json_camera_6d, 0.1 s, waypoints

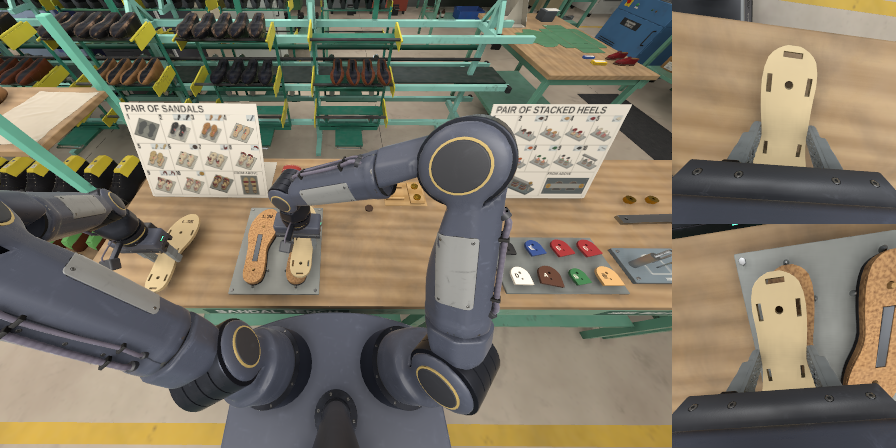R -94 57 641, 0 56 83, -100 -4 2, 55. L -483 95 636, 0 56 83, -100 2 -1, 56. Base. Head 0 56. Camera 627, 0 -56 -83
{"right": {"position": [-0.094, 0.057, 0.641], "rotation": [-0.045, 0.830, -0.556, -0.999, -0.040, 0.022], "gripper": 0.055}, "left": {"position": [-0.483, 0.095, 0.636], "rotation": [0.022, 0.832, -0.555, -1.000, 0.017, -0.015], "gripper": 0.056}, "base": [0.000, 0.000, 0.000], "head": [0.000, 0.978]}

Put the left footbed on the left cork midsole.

{"right": {"position": [-0.094, 0.057, 0.641], "rotation": [-0.045, 0.830, -0.556, -0.999, -0.040, 0.022], "gripper": 0.046}, "left": {"position": [-0.483, 0.091, 0.629], "rotation": [0.022, 0.833, -0.552, -1.000, 0.015, -0.016], "gripper": 0.046}, "base": [0.000, 0.000, 0.000], "head": [-0.002, 0.973]}
